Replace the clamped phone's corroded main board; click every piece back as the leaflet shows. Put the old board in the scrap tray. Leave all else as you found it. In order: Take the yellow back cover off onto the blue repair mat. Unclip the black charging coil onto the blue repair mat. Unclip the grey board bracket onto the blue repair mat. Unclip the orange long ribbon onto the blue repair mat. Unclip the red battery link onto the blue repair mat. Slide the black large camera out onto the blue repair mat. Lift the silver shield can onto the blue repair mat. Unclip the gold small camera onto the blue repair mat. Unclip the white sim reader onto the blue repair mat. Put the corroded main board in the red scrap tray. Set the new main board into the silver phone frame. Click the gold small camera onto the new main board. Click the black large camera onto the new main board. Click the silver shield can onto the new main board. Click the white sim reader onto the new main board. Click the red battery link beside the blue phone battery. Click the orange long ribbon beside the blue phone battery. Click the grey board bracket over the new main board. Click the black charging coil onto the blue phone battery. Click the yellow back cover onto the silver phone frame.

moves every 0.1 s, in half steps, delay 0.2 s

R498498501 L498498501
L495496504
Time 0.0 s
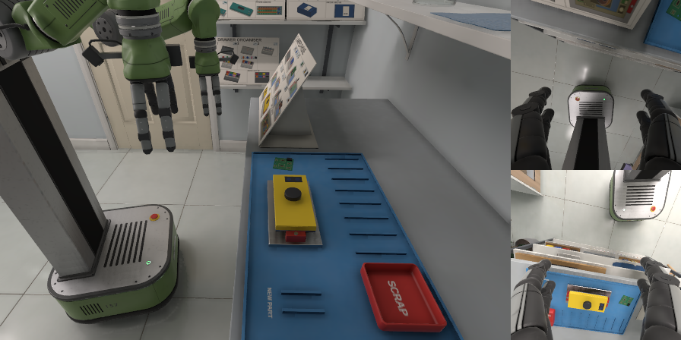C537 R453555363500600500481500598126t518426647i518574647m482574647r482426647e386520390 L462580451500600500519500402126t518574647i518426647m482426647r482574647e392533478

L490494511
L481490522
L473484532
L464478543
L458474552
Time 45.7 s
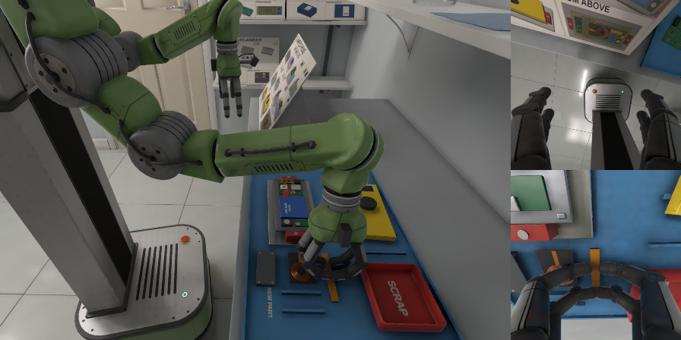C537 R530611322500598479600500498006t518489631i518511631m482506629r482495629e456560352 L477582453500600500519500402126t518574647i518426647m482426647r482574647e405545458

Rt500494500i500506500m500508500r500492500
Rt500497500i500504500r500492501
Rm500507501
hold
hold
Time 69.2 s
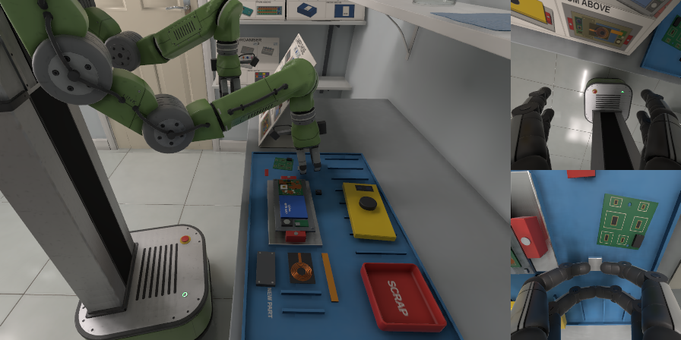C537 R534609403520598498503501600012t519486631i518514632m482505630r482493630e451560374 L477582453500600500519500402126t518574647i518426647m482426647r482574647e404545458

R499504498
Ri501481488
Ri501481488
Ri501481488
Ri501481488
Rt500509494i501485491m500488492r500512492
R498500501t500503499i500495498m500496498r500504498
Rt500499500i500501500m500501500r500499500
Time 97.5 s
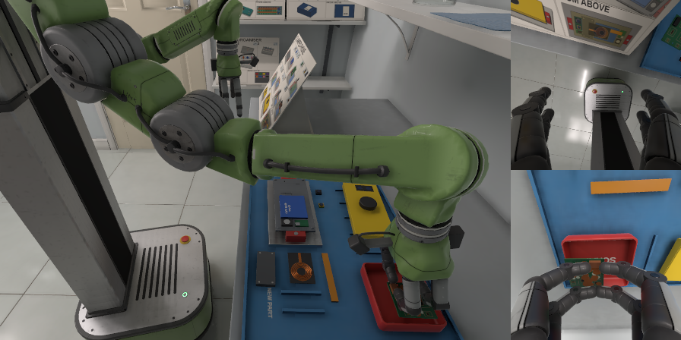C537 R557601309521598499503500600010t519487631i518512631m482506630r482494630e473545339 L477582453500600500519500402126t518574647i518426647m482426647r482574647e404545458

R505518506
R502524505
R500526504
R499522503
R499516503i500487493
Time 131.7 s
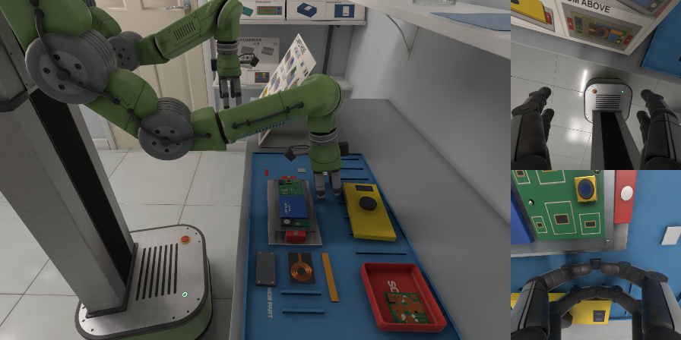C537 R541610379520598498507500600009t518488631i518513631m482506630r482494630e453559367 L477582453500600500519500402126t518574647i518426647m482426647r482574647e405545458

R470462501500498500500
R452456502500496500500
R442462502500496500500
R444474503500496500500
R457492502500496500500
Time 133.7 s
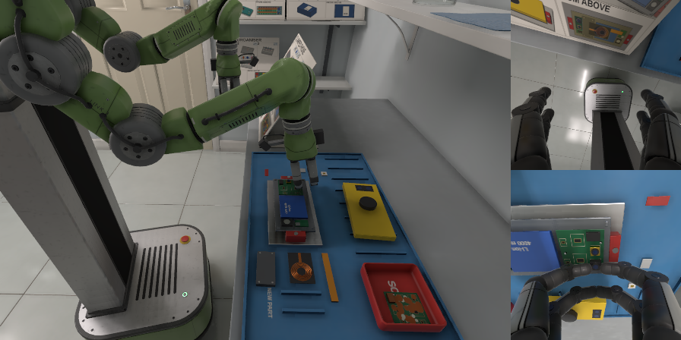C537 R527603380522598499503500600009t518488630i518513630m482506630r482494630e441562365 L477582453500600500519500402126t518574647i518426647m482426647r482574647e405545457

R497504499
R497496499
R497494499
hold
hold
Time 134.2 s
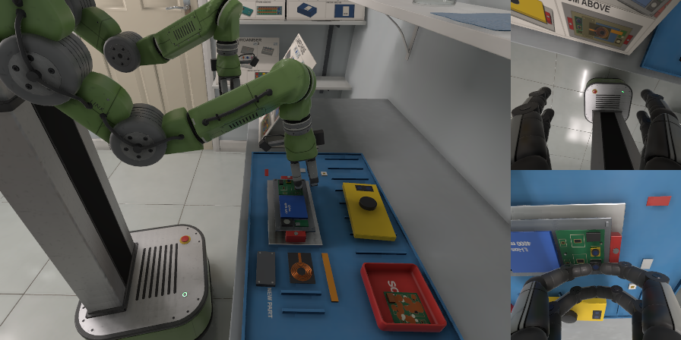C537 R527603380521598499502500600009t518488630i518513630m482506630r482494630e441562365 L477582453500600500519500402126t518574647i518426647m482426647r482574647e405546457

hold
Rt500504498i500492496m500493496r500508496
Rt500502499i500497499m500497499r500503499
Rt500499500i500501500m500501500r500499500
Rt500498500i500502500
Rt500497500i500503500m500502500r500498500
Rt500495500i500505500m500507500r500493500
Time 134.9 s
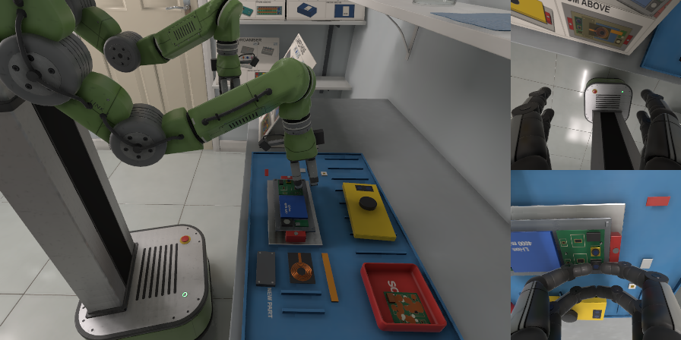C537 R527603380521598499503500600009t518488631i518513631m482506631r482494631e441562365 L477582453500600500519500402126t518574647i518426647m482426647r482574647e405545458

Ri500505500m500509500r500490500
Ri500502500
Ri500499500m500505500
Rt501500500
hold
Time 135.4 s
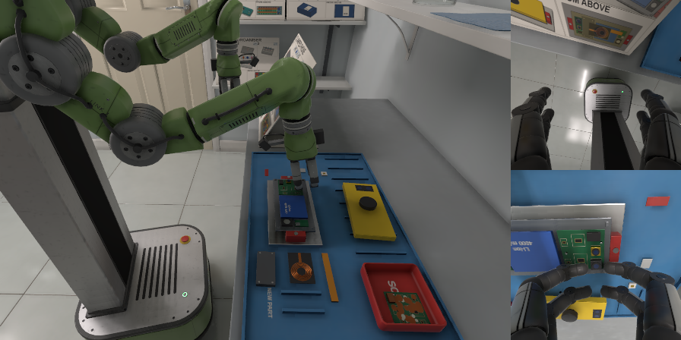C537 R527603380521598499503500600019t518483631i518518631m482514630r482486631e441562365 L477582453500600500519500402126t518574647i518426647m482426647r482574647e405545458

hold
R498492501t500498500i500502500m500502500r500498500
R498486501500502500500t500497500i500503500m500503500r500497500
R499484507500514500500m500503500
R499488513500530500500
R501492522500550500500
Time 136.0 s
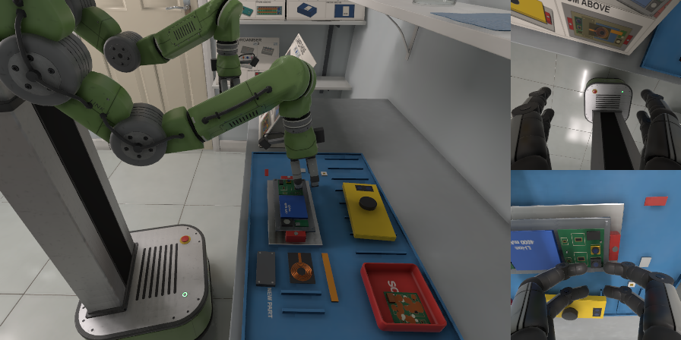C537 R527602380521598499503500600020t519482631i518518631m482518631r482482631e441561365 L477582453500600500519500402126t518574647i518426647m482426647r482574647e405545457

R502500528500566500500
R504506533500578500500
R504510538500584500500
R504512538500588500500
R504514538502590499500
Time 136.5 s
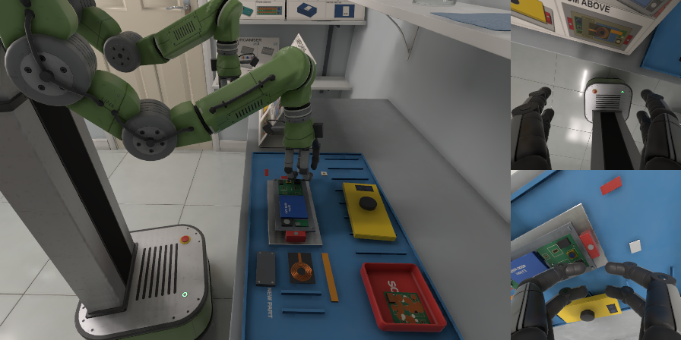C537 R528601385519598490548500588024t519480631i518520631m482520631r482480631e445560369 L477582453500600500519500402126t518574647i518426647m482426647r482574647e405545457

R504514538502588499500
R505514535500582500500
R504514529500570500500
R503514521502558499500
R500512515502540499500
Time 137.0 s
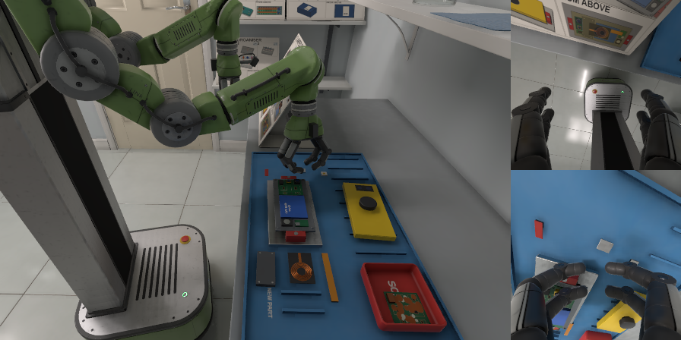C537 R529604395506598479595500530024t519480631i518520631m482520631r482480631e455557376 L477582453500600500519500402126t518574647i518426647m482426647r482574647e405545458

R498508510502524499500
R498502505502512499500
R498500501
hold
hold
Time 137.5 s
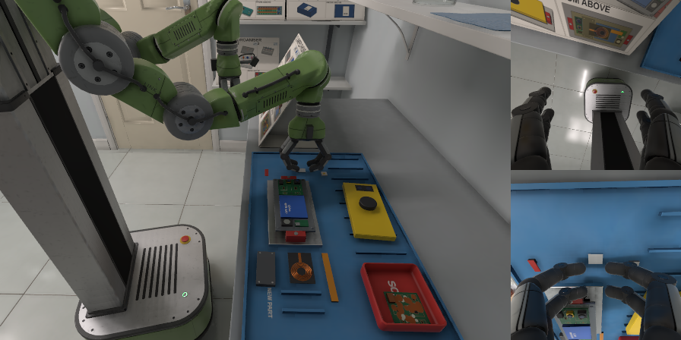C537 R529607398499598479600500498024t519480631i518520631m482520631r482480631e460556379 L477582453500600500519500402126t518574647i518426647m482426647r482574647e404545458

hold
hold
R499498498
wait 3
R497508497500504500500
R497516497500506500500
R497518497
R499512498499502498500
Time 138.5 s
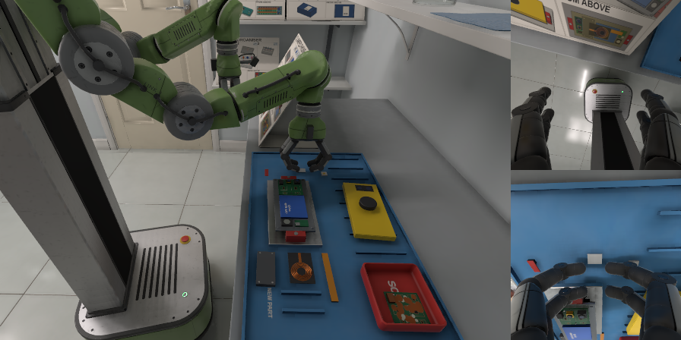C537 R529608398499598479600500496024t519480631i518520631m482520631r482480631e460556379 L477582453500600500519500402126t518574647i518426647m482426647r482574647e405545458

R497510499
R498506501
hold
hold
hold
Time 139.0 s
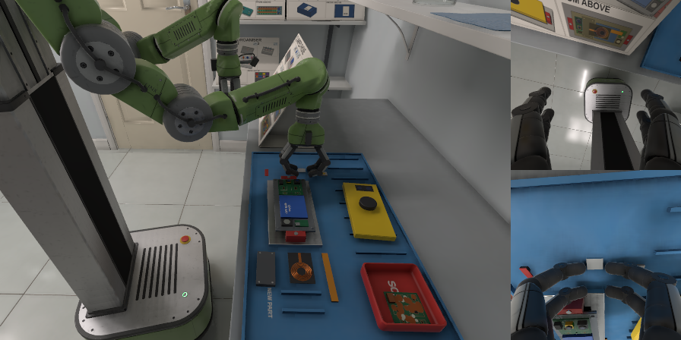C537 R529611398499598479600499494024t519480631i518520631m482520631r482480631e459557379 L477582453500600500519500402126t518574647i518426647m482426647r482574647e405545458

Rt500507500i500495500m500495500r500506500
hold
Ri500495500m500495500
Rt500500499m500495500r500506500
Rt500498499i500499499m500495500r500506499
Rm500495500
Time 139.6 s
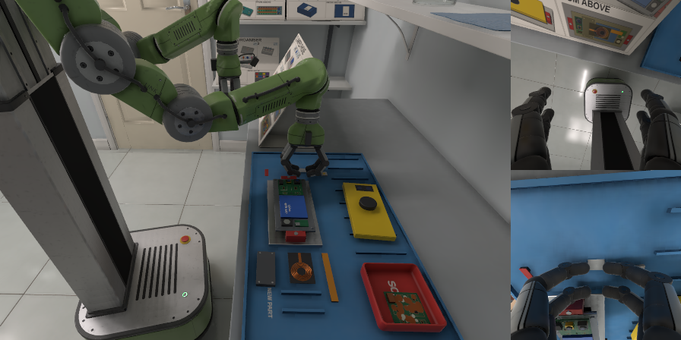C537 R529611398499598479600499494016t519485632i518517632m482515631r482485631e459557379 L477582453500600500519500402126t518574647i518426647m482426647r482574647e405545458

Rm500495500r500506500
Rm500495500r500505500
Rm500495500r500505500
Rt500502500i500499500m500499500r500501500
Rt500505499i500495498m500496497r500504497
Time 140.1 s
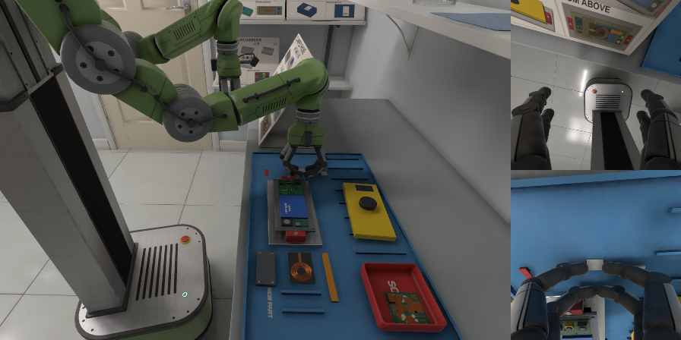C537 R529612398499598479600499494017t519483630i518516630m482508631r482493631e459557379 L477582453500600500519500402126t518574647i518426647m482426647r482574647e405545458

Rt500503500i500498500m500497499r500502499
R499500498t500503499i500497499m500497498r500503498
Rt500505498i500493497m500494497r500506497
Rt500508496i500489494m500490494r500510494
Rm500489494r500511494
Rm500490494r500510494
Ri500488494
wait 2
R499498498
R497494499
R497490499
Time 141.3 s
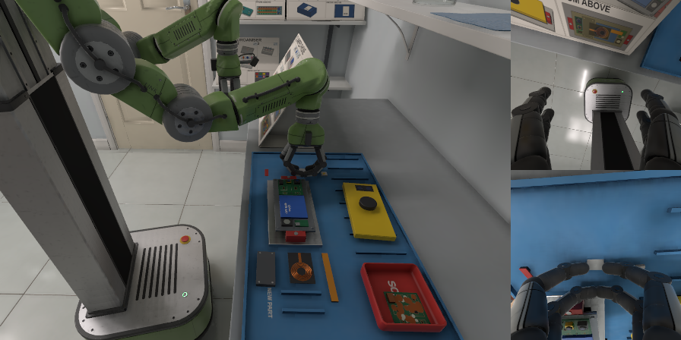C537 R529611398499598479600499494016t519484631i518516631m482506630r482495630e460557379 L477582453500600500519500402126t518574647i518426647m482426647r482574647e405545458

R498484501
R498478496
R495474489
R490470474
R487466457500498500500
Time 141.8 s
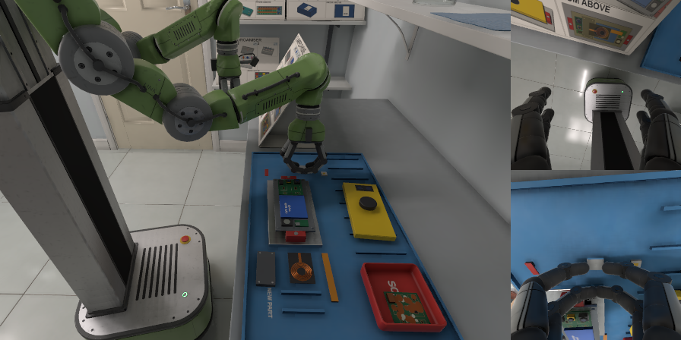C537 R529608397499598479600499494016t519484631i518516631m482506630r482495630e459556379 L477582453500600500519500402126t518574647i518426647m482426647r482574647e405545458

R481466438
R476468427
R473474422499498503500
R476482423
R478492433498498501500
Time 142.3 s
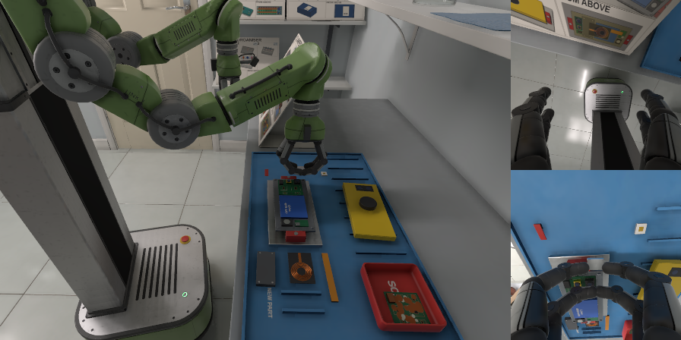C537 R525601386500598480600499495016t519484631i518516631m482506630r482495630e454557373 L477582453500600500519500402126t518574647i518426647m482426647r482574647e405545458

R484500446
R489506466
R494510483
R497508493
hold
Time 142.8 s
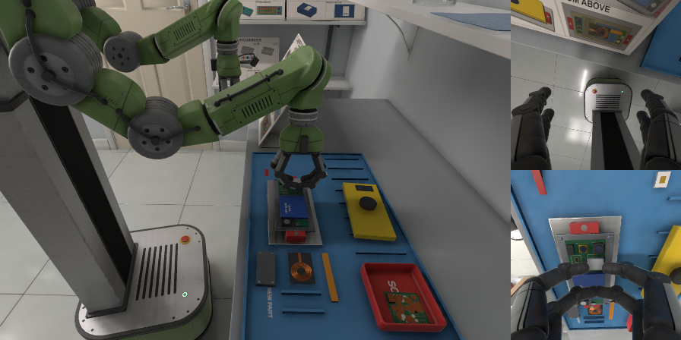C537 R521599370500598479600499497016t519484631i518516631m482506630r482495630e448559367 L477582453500600500519500402126t518574647i518426647m482426647r482574647e405545458

hold
hold
R498506501500498500500
R498512501
R497512499
R500508500
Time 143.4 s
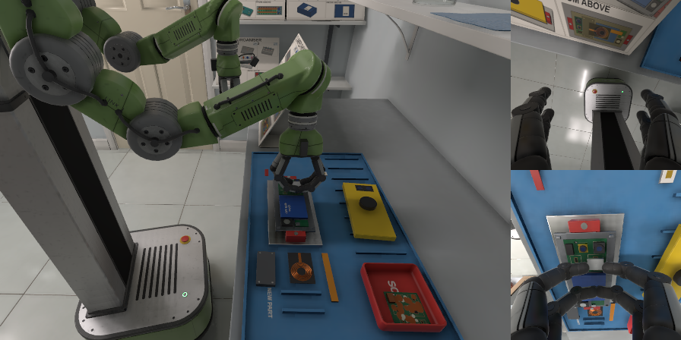C537 R520601370500598479600500497016t519484631i518516631m482506630r482495630e448560367 L477582453500600500519500402126t518574647i518426647m482426647r482574647e405545458

R499510498
R497514499
R496516500
R496518500
R497516499t500508496i500489495
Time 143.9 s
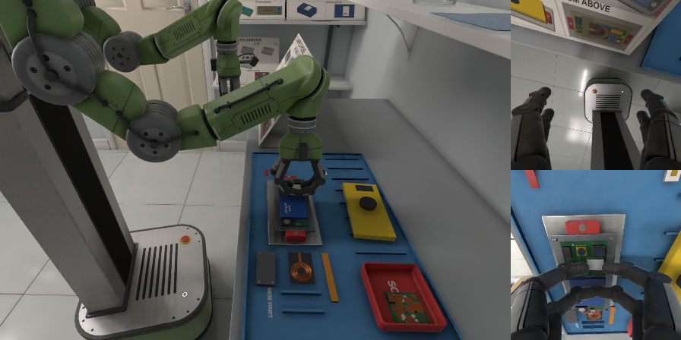C537 R521603370500598479600499498016t519484631i518516630m482506630r482495630e448561367 L477582453500600500519500402126t518574647i518426647m482426647r482574647e405545458

R497514499
R497506499
R497496499
R498494501
hold
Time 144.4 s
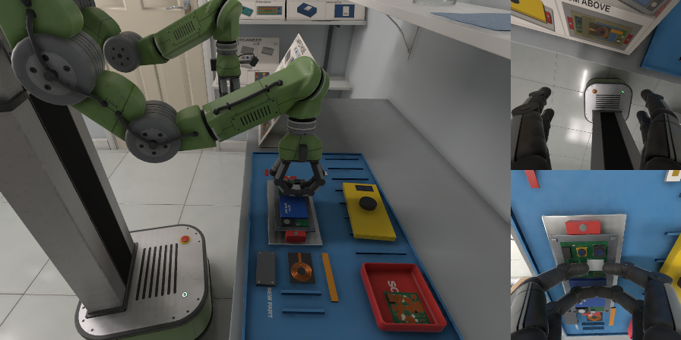C537 R521604370500598480600499498016t519484630i518516630m482506630r482495630e448561366 L477582453500600500519500402126t518574647i518426647m482426647r482574647e405546457

hold
Rt500506497i500491496m500492496r500508496
Rt500502499i500497499m500497499r500503499
Rt500499500i500501500m500501500r500499500
Rt500498500
Rt500497500i500503500m500502500r500498500
R497500499t500495500i500505500m500507500r500493500
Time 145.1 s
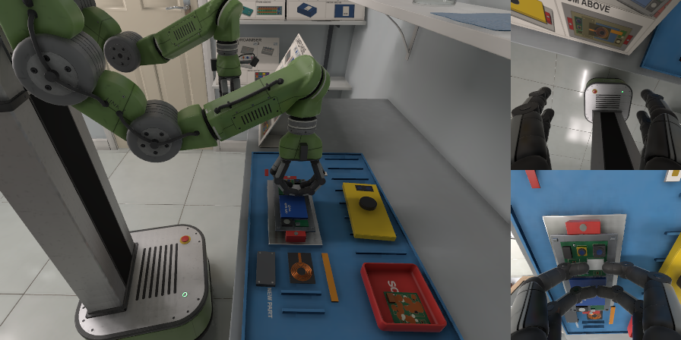C537 R521603370500598479600500498016t519484631i518516631m482507631r482494631e448561367 L477582453500600500519500402126t518574647i518426647m482426647r482574647e405545458

R497500499t500495500i500507500m500512500r500487500
Rt500498500i500504500r500488500
Ri500500499
Rr500496500
hold
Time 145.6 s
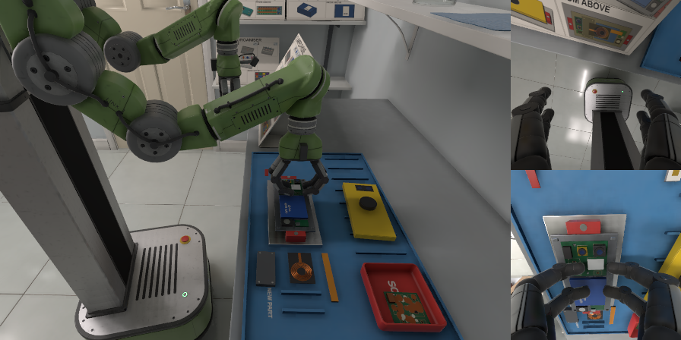C537 R520603370500598479600500498028t519479631i518523631m482518631r482482631e448561367 L477582453500600500519500402126t518574647i518426647m482426647r482574647e405545458

Ri500499500
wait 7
R498496501
R498494501
R497488499
R499482498
R499484498
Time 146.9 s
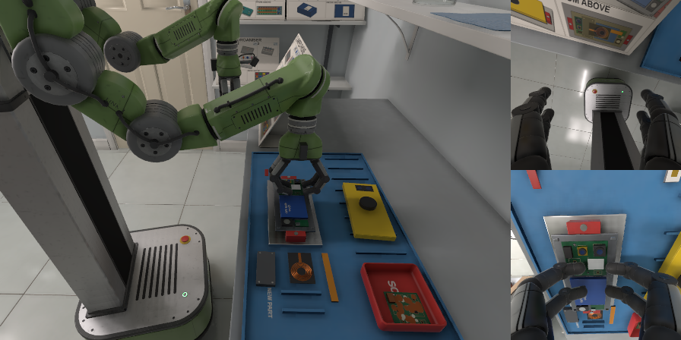C537 R520603370500598479600500498025t519479631i518521631m482520631r482480631e448560367 L477582453500600500519500402126t518574647i518426647m482426647r482574647e405545458

hold
hold
R498500501
R499498503t500503499i500497500m500497500r500503500
R506496508502500499500t500502499i500498499m500497499r500503499
R514492516t500504498i500494498m500494498r500506498
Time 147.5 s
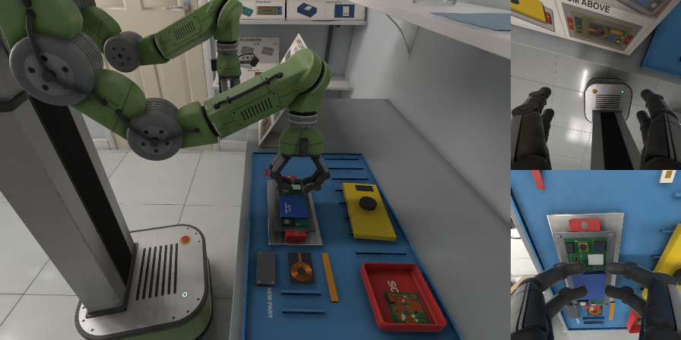C537 R520600370500598479600500498025t519479631i518521631m482520631r482480631e448559367 L477582453500600500519500402126t518574647i518426647m482426647r482574647e405545458

R526496528506500499500t499500500i500499500m500499500r500501500
R538502540509500500500t500502499i500496499m500496499r500504499
R551510554511500500500t500500501i500500501m500501501r500499501
R559514561513500499500t500501499i500498499m500498499r500503499
R559518563514500498500t500500501i500501501m500502501r500498501
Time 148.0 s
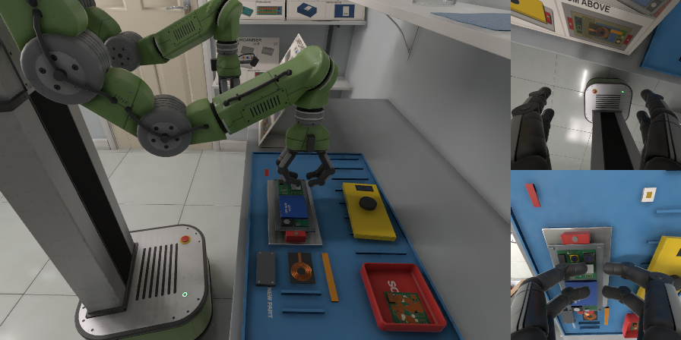C537 R524600374500598482600500498018t518482630i518517630m482516630r482484630e453558369 L477582453500600500519500402126t518574647i518426647m482426647r482574647e405545458

R556520560514500498500
R547520551512500497500t500500501r500498501
R538518540510500498500
R523516527
R512512517
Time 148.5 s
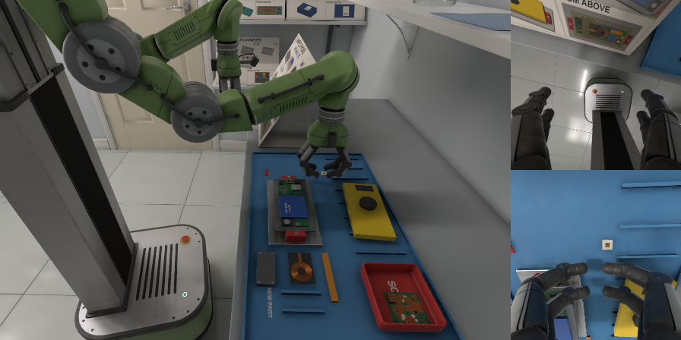C537 R540605390499600492600501497017t519483631i518516630m482517631r482483630e467553374 L477582453500600500519500402126t518574647i518426647m482426647r482574647e404545458

R503508507
hold
hold
R499498498502500499500
hold
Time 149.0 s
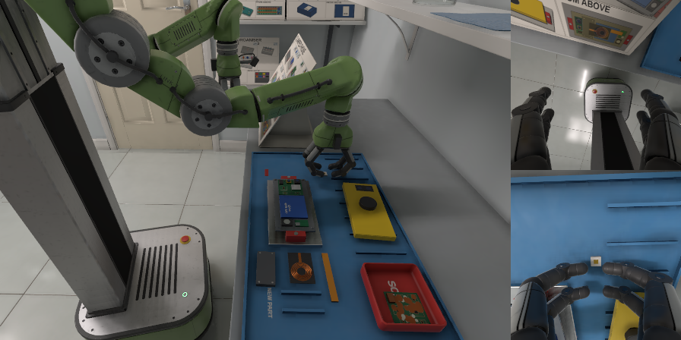C537 R544608395500600495600500497017t519483631i518516630m482517631r482483631e470551376 L477582453500600500519500402126t518574647i518426647m482426647r482574647e404545458

hold
R498506501
R499514498
R499518498
R499514498
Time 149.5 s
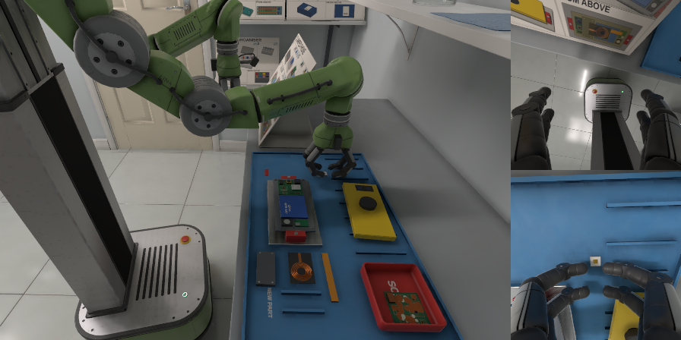C537 R544609395500600495600500497017t519483631i518516630m482517631r482483631e470552375 L477582453500600500519500402126t518574647i518426647m482426647r482574647e404545458

R498510501
R498506501
hold
R497500499
hold
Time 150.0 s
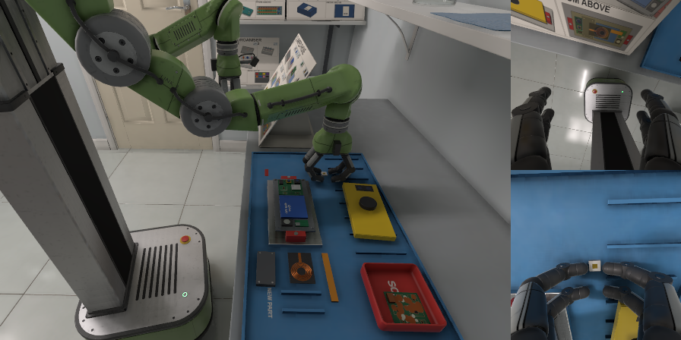C537 R544612395500600495600500497017t519483631i518516630m482517631r482483631e470552375 L477582453500600500519500402126t518574647i518426647m482426647r482574647e404545458

hold
Rt500506500i500495500m500495500r500505500
hold
Ri500495500m500495500r500505500
Rt500499500i500499500m500495500r500505500
Rm500495500r500505500
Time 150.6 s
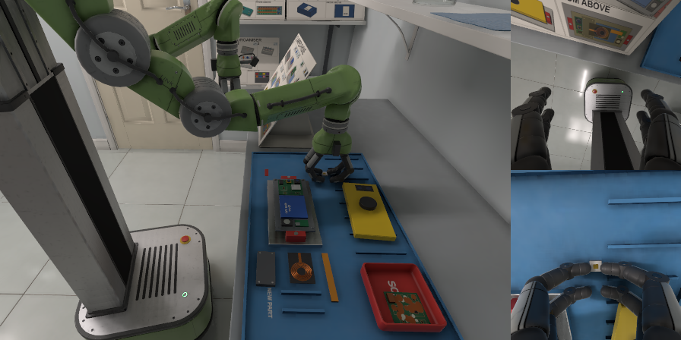C537 R544613394500600495600500497011t519487631i518514631m482514631r482486631e470552375 L477582453500600500519500402126t518574647i518426647m482426647r482574647e404545458

Rm500495500r500505500
Rm500495500r500505500
Rt500502499i500497499m500498499r500502499
Rt500504498i500494497m500496497r500504497
hold
Rt500505498i500493497m500495497r500505497
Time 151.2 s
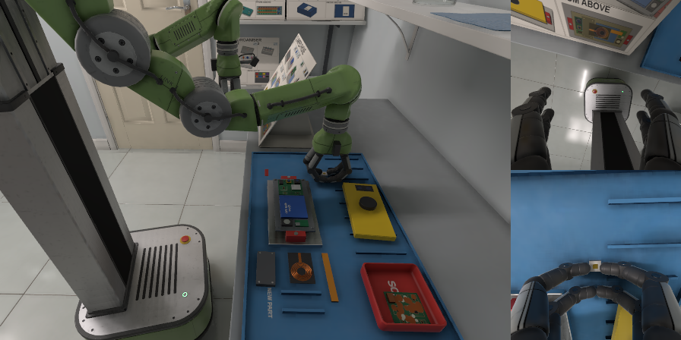C537 R544613394500600495600500497011t519486631i518513631m482507631r482493631e470552375 L477582453500600500519500402126t518574647i518426647m482426647r482574647e404545458

Rt500506497i500492496m500494497r500505497
Ri500491496r500506497
Rt500507497i500490495m500493496r500507496
hold
Rt500508496i500488494m500492495r500508495
R500496500
R500492500t500508495i500487492m500491494r500510494
R498486501
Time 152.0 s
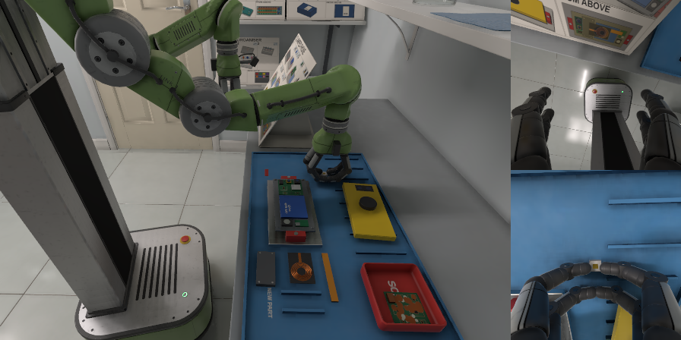C537 R544612394500600496600500497010t519487631i518513631m482506630r482494630e470552375 L477582453500600500519500402126t518574647i518426647m482426647r482574647e404545458

R494480496
R487476491499500498500
R474472481
R457468469501500497500
R440466455500500496500
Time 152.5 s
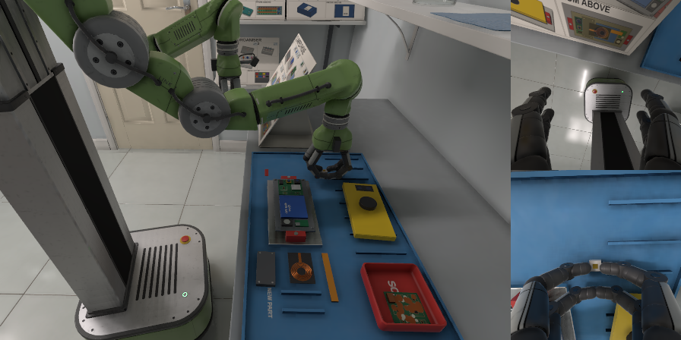C537 R543609394500600495600499497010t519487631i518513631m482506629r482494629e469552375 L477582453500600500519500402126t518574647i518426647m482426647r482574647e404545458

R425466442498500496500
R416472437498500496500
R414478436498500496500
R423488441498502496500
R435496448498502496500
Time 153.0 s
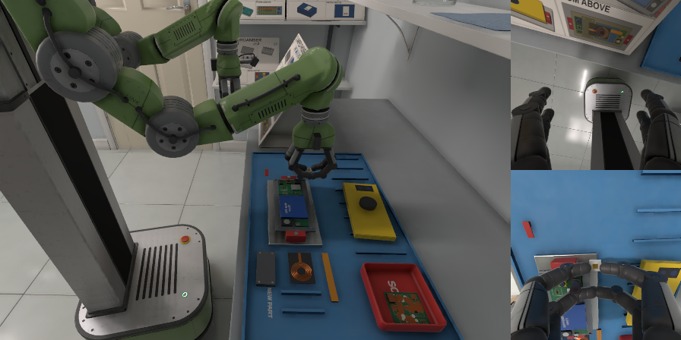C537 R530601384504600496600495498010t519487631i518513631m482506629r482494629e453560368 L477582453500600500519500402126t518574647i518426647m482426647r482574647e405545458

R453506464
R470512478
R484512490
R493508494
R497502499
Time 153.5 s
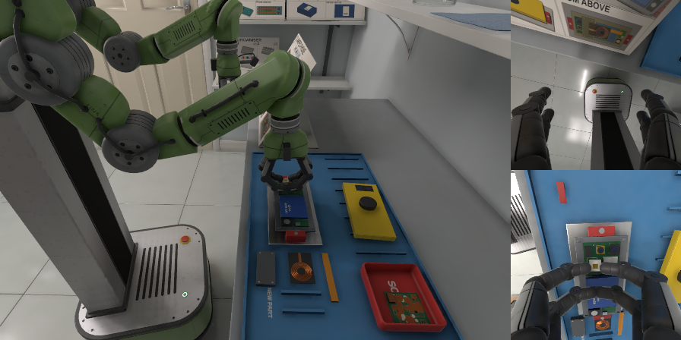C537 R514600371508600496600492497010t519487631i518513631m482506629r482494629e437564363 L477582453500600500519500402126t518574647i518426647m482426647r482574647e405545457

hold
hold
R500506500500498500500
R500514500500496500500
R498514501
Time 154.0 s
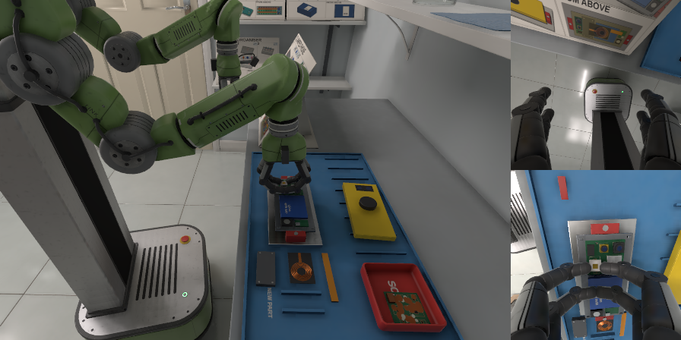C537 R513601370508600495600492497010t519487631i518513631m482506629r482494629e437565363 L477582453500600500519500402126t518574647i518426647m482426647r482574647e405545458

R497510499
R497510499
R497514499
R497518499
R497520499
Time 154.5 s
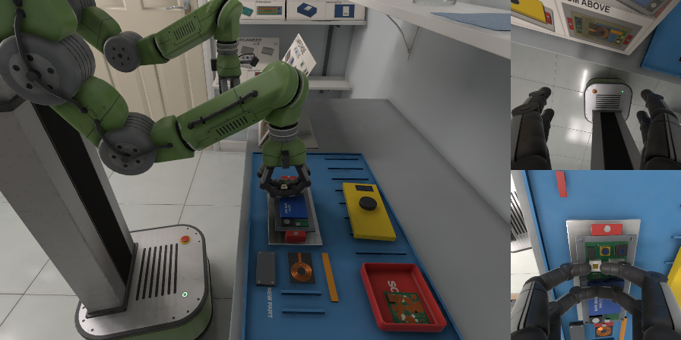C537 R513604370508600495600492499010t519487631i518513631m482506629r482494629e436565363 L477582453500600500519500402126t518574647i518426647m482426647r482574647e405545458

hold
hold
R497506499
R498496501
R500494500
